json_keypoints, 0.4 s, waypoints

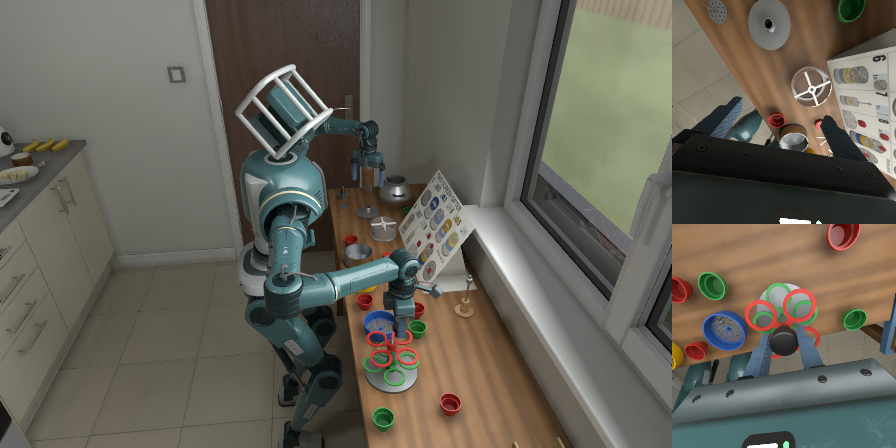R 315 -446 173, 0 0 -100, -4 -100 0, 34. L 349 303 233, 0 1 -100, 77 -64 -1, 110. Base. Camera 80 -1322 1057, 7 85 -53, 99 -10 -3
{"right": {"points": [314.5, -445.1, 293.4, 315.9, -418.4, 173.3, 313.5, -472.8, 173.5]}, "left": {"points": [348.8, 302.0, 353.3, 398.7, 261.4, 233.0, 298.5, 344.2, 233.7]}, "base": [0.0, 0.0, 0.000]}

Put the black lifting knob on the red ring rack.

{"right": {"points": [299.0, -444.6, 293.3, 299.4, -419.8, 173.4, 297.2, -469.3, 173.3]}, "left": {"points": [349.5, 301.9, 353.2, 399.4, 261.4, 232.8, 299.2, 344.2, 233.6]}, "base": [0.0, -0.1, 0.000]}
